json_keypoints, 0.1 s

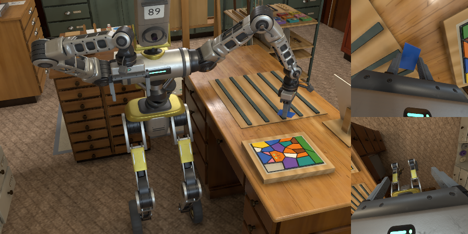R 318 -126 352, 0 0 -100, 0 -100 0, 110. L 177 577 70, -1 0 -100, 73 -69 -1, 42. Base. Camera 1397 -177 931, -83 16 -54, 22 98 -5
{"right": {"points": [317.7, -126.2, 471.7, 317.8, -61.2, 351.7, 317.7, -191.2, 351.8]}, "left": {"points": [178.8, 577.1, 190.3, 199.9, 555.9, 70.1, 154.8, 598.5, 70.6]}, "base": [0.0, 0.0, 0.000]}

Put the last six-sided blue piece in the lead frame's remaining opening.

{"right": {"points": [317.6, -126.3, 471.8, 317.6, -61.2, 351.8, 317.6, -191.2, 351.7]}, "left": {"points": [234.5, 551.0, 190.6, 257.8, 533.5, 70.6, 210.4, 567.7, 70.6]}, "base": [-0.2, 0.0, 0.000]}
